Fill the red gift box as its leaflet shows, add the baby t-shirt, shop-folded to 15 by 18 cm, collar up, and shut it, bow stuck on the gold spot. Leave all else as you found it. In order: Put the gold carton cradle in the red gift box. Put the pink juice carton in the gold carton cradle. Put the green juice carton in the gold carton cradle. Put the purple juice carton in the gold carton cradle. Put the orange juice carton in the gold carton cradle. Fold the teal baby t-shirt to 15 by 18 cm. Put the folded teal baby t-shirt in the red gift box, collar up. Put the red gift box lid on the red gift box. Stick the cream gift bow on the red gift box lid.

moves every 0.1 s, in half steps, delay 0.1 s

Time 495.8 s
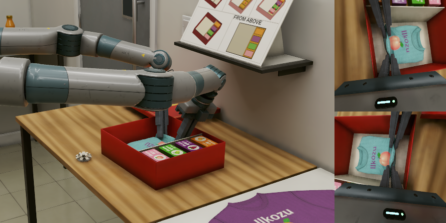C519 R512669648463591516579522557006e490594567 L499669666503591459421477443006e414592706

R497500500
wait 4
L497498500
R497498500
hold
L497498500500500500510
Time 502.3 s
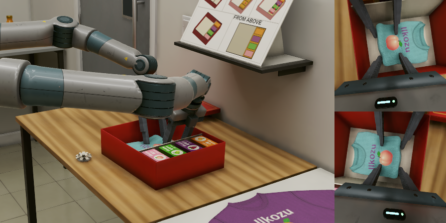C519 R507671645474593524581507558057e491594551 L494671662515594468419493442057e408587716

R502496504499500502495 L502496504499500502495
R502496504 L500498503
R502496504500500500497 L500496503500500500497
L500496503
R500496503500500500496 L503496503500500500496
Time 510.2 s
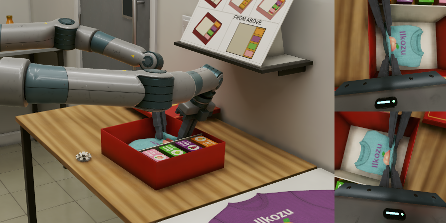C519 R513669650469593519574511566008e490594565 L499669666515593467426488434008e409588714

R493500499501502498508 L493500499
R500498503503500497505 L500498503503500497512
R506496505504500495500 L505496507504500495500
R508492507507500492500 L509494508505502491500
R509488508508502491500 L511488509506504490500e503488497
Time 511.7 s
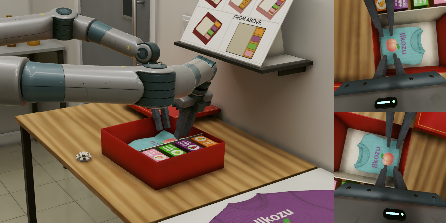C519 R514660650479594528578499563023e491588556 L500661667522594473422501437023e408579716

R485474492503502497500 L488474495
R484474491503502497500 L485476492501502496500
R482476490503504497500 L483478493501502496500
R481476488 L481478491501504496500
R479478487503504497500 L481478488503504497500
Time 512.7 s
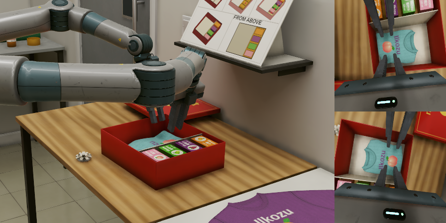C519 R509653646483594531580495560023e491584546 L496653664525594475420505440023e405572719

hold
hold
R488498489497500500500 L485498492499500504500
R476500479496502499495 L474500488499500510495
R462504467494502500500 L459502477497502516500
R455506458492502501497 L449506474497502519493
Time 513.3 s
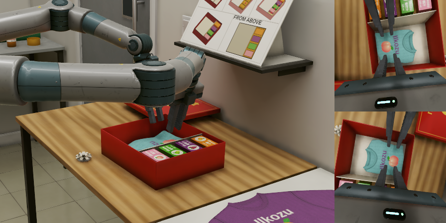C519 R507653645483594530580496560017e490584544 L494653663523594474420503440021e405571719

R449510455490502502500 L446510471496502520500
R450514456490502502496e495496472 L446514474497502521496
R452518461e495500472 L449516474497502519500
R458520463495500503500 L453518475498502514500e508510491
R461520466496500502500 L455520476498502509500e501504498
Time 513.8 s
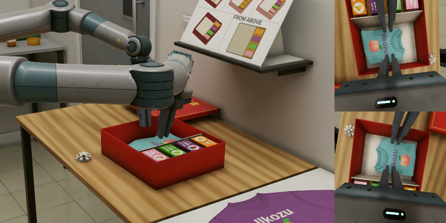C519 R497656635483595525581500558010e489583535 L483656657508596472420489442010e406573718

R463522470496500502497 L459522477e503506500
R463526473 L460526478500500503500
R464530477 L462532480499500502497
R469538478 L466538484
R473540482500500500497 L472540486
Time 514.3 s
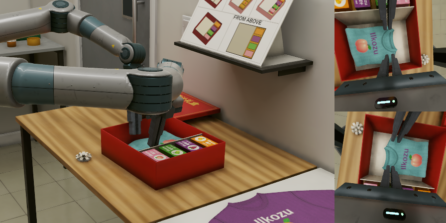C519 R490661629482596523581501558005e488584531 L475661652504596471420486442010e405573719

R481536488 L480536490500500500497
R488530495 L488532495
R494526498 L494526498
R497524500 L497524500
R499520502 L497522500
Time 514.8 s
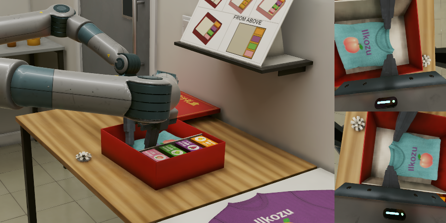C519 R487670627482596523581501558000e488589529 L472669650504596471420486442000e405578719

R499518502 L499520502
R499514502 L499514502
R499508502 L499508502
hold
R497500500
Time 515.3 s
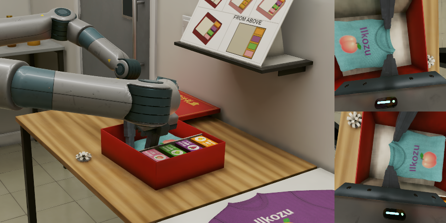C519 R487673627482596523581502558000e488590529 L472673650504596471420486442000e406580719

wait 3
R500498503 L499500502
R502498504 L503500503
R505498507 L507500504
R506500508 L509500505
R508500509 L510500506
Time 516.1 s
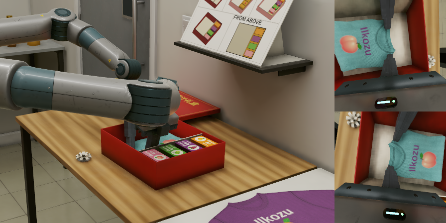C519 R488673628482596523581501558000e488591530 L473673651504596471420486442000e406580718

R508498509 L510500506
R509498511 L512500505
R509498511 L512502505
R508500509 L512502505
R508500509 L510500506
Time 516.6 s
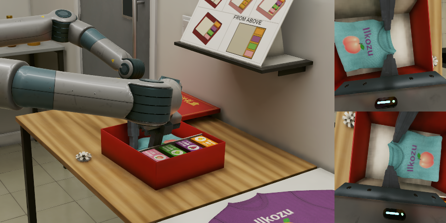C519 R490673629482596523581502558000e488591532 L476673652504596471420486442000e407581718

R506500508 L510500506
R505498507
L503500503
hold
hold
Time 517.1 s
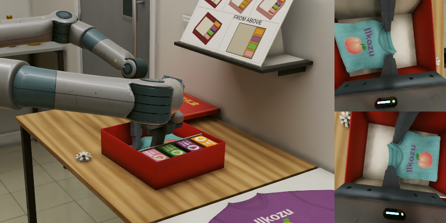C519 R492673631482596523581502558000e489591534 L478673652504596471420486442000e407582717

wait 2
R500498503 L500500503
R503498505 L503500505
R506496508 L508498507
R508494509 L509496508
R509492511 L509492508
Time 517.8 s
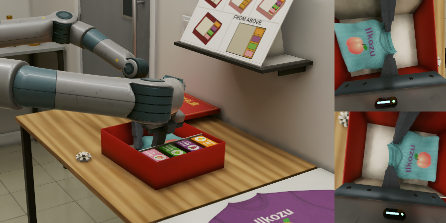C519 R493673632482596523581502558000e489591534 L479673653504596471420486442000e407582716

R508488509 L509490508
R506488511 L512488508
R509488511 L512488508
R511490512 L513490509
R512490513 L515492510
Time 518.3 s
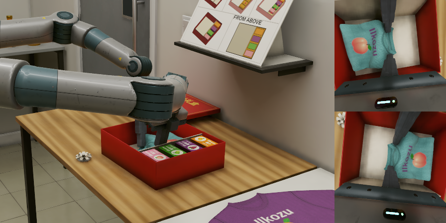C519 R495671634482596523581501558000e489591536 L482671655504596471420486442000e408582716

R514492515e504494525 L515494510
R517494515 L515494513
R515496513 L515496513
R514498515 L517496515
R514498515 L515498513
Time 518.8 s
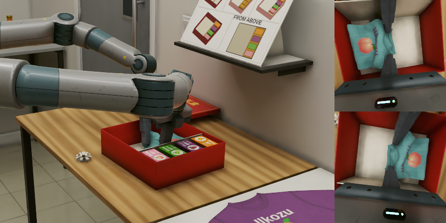C519 R499670637482596523581502558000e490589541 L486671657504596471420486442000e409584714

R515498513 L515498513
R515498513 L515498513
R515498513 L515498513
R512498513 L512498511
R508498509 L509498508
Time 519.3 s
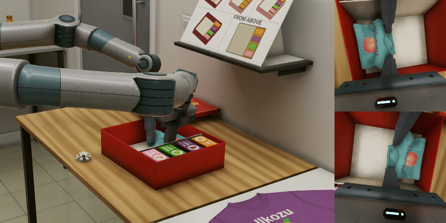C519 R503671640482596523581502558000e490590544 L490671660504596471420486442000e410585712

R503498505
hold
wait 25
R497500500 L497500500
R497504500 L496504502
R497506500 L496506502
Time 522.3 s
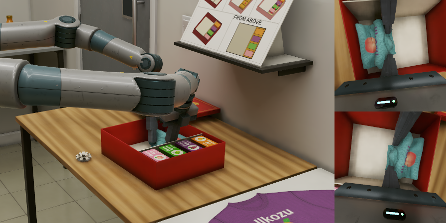C519 R504671641482596523581501558000e490590545 L491671661504596471420486442000e411586711

R497508500 L494508500
R496506499 L496508499
R496506499 L496506499
R496504499 L497504500
hold
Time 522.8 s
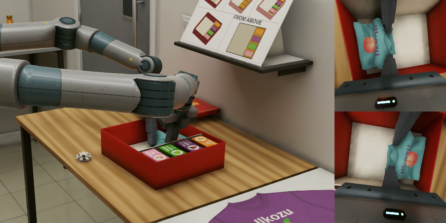C519 R503672640482596523581501558000e490591545 L490673661504596471420486442000e411586711

L497500500
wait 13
R497500500 L497500500
L496502499
R496502499
R494502498 L491502498
R490500494 L488502495
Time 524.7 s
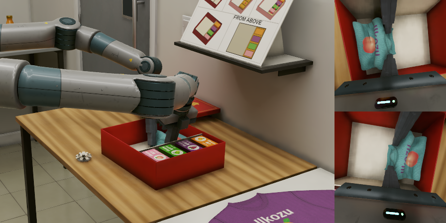C519 R503673640482596523581501558000e490591545 L490673660504596471420486442000e411587711

R487500491 L484500491
R481500488 L481500488e502494501
R478498486 L478500486
R475498483 L474500485
R475498483 L472500483
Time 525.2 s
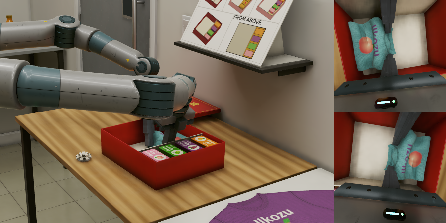C519 R501673638482596523581501558000e490591542 L488673659505596471420486442000e410585713

R476498485 L474500485
R478498486 L476500485
R479498487 L478500486
R479498487 L478500486
R479498487 L478500489
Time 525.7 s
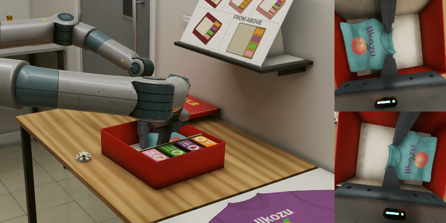C519 R496673635482596523581501558000e489591537 L483673655505596471420486442000e409583715

R479498487 L478500489
R479498487 L478500489
R479498487 L477500487
R478498486 L478500486
R479498487 L478500486
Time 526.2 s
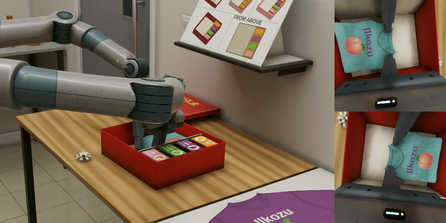C519 R492673632482596523581501558000e489591535 L479673653505596471420486442000e408582716

R481498488 L481500488
R487498491 L484500491
hold
R494498498
hold
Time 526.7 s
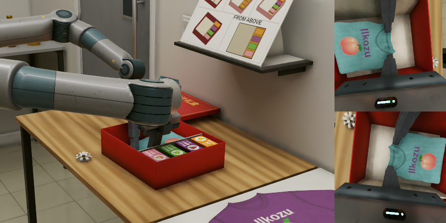C519 R489673630482596523581501558000e488591532 L476673650505596471420486442000e407581717

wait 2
R497496500 L497498500
R499494502 L497494500
R499488502 L497488500
R497480500 L497482500
R497474500e502484507 L499474502
R499468502 L499468502
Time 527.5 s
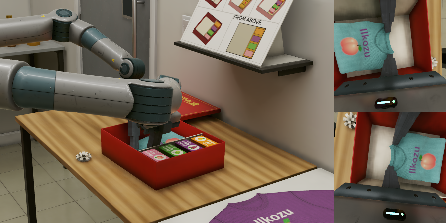C519 R489671629482596523581501558000e488590532 L476672650504596471420486442000e407580717

R505462507 L503460505
R509456511 L506454511
R515448513 L512448516
R517444515500500500512 L517444517500500500512
R518440516 L518440519
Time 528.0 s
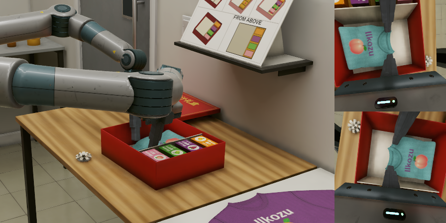C519 R491663631482596523581501558000e489585533 L478663652504596471420486442000e406575717

R521438518500500500518 L518438521500500500515
R523436520 L519436524
R524436521500500500506 L520436526500500500506
R523442520 L519442524
R518454516 L515454519
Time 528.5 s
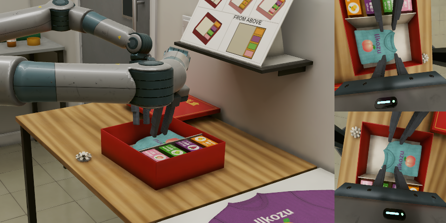C519 R497650635482596523581501558030e489580537 L483650657504596471420486442030e406569717

R509470508 L508472512
hold
R499494502
hold
hold
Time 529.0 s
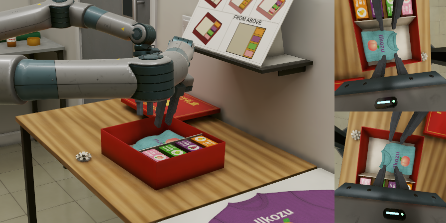C519 R499645637482596523581501558030e489578538 L484645659504596471420486442030e406568716

R495494506498502496500 L491492519504502498500
R494488513496502489497e501482520 L486484543508502497497
R493484526496504483500e502472531 L479476572514502496500e473468524
R492480536494504479500 L473472591518502495500
R493480542496506478500 L471472602519504493500
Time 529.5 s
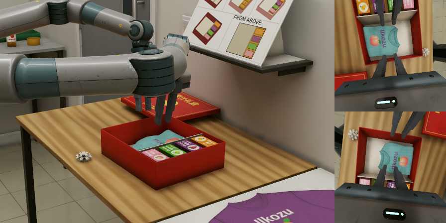C519 R498643640490597521582496557027e490574542 L482642669506597478419492442027e401563721

R496482544496506475497 L473474604519504493497
R496488547497506476500 L476478606519504493500
R499488550499504477500 L477482605519502493500
R498490551500504479500 L479484606519502493500
R499492552500504479497 L479486606519502493497
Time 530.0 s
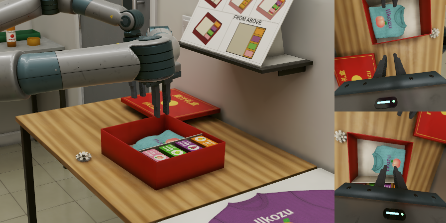C519 R498641650507598519583483554024e490569552 L477638692511599492417504444024e392557729

R499494555500504479500 L479488606518502495500e465486528
R501494557500504479500 L481490606518500495500e463486526
R501494559502504480500 L483494605517500493500
R501496559503504481500 L484496603518500492500
R503500564506504481500 L484500606516500490500
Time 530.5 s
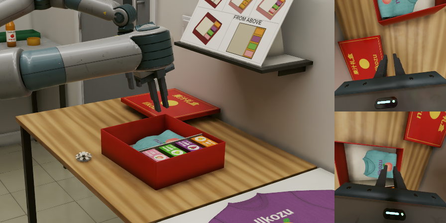C519 R499640663522596519581471551021e489566565 L473636715516599504417515446021e382554736

R503504569507502480500 L487504606516500488500
R506510578510502480500 L490510606515500486500
R508516584513500479500 L493516605513500482500
R513520588514500481500 L495520605512498481500e456524535
R516524588514500481500 L497524604511498478500e453526536
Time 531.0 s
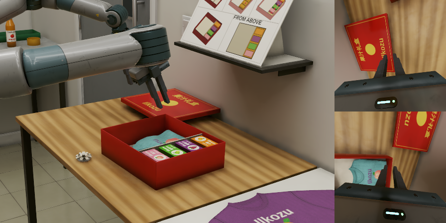C519 R500642678535591524577458548021e487567576 L472639735525596513419528448021e374556743

R521526582515500483500 L501526602511498478500e459528531
R528526575512500486500 L502528600512500481500
R535528566509500489500 L506530599510500482500
R544530560507500492500e485534553 L509534599510500485500
R557534556505500494500e484534552 L512538601510500485500
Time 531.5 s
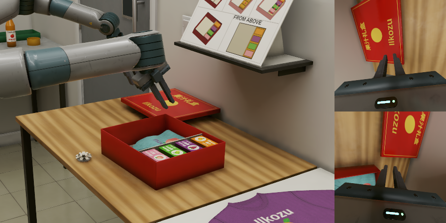C519 R507649696544584531572446544021e484575591 L473646760539590521425544450021e364564751

R569536555504500495500 L514544605510498485500
R574538555 L518550607508498485500
R576540553503498497500 L522554602509500487500
R574540549 L523554592508500488500
R569540542503500497500 L523552576508500491500
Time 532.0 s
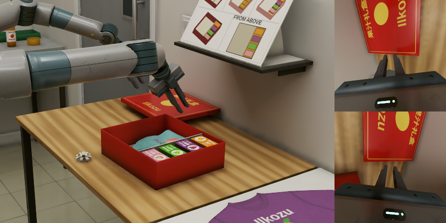C519 R521657707546583533571444543021e480582601 L476656781547585526430553453021e363573753

R556536533 L525546554
R541534526 L528542532504500495500
R530534518 L527536518
R522532514 L523532510
R516530512 L520530504
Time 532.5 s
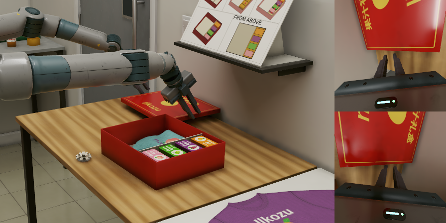C519 R532666715546582533570443543021e473593613 L483667791550582528432557454021e370585750

R512526508 L519526503
R507522504 L514520499
R503516500 L508512499
R500508497 L503506497
hold
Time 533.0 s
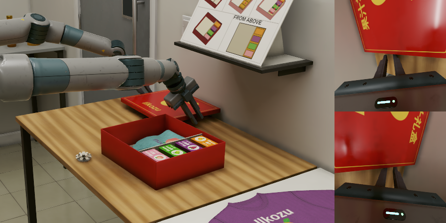C519 R534671717546582533570443543021e470597617 L486672792550582528432557454021e374590748

hold
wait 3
L500496494
R498496493 L499494492
hold
hold
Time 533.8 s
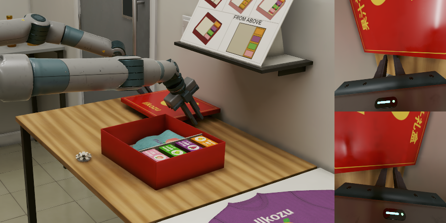C519 R534671717547582533570443543021e470597617 L486672792550582528432557454021e374590747

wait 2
L500496494
L501496493
R497498497 L504496490
R496498499 L502496489
R494498500 L502498489
